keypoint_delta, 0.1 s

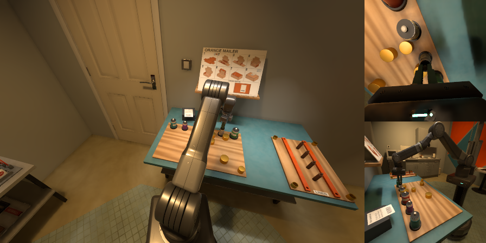R 314 685 751, 0 100 0, 56 1 83, 10. Base. Camera 1540, 0 65 76, 100 0 0

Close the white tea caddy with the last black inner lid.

R500506500505499509494499492 B500500500
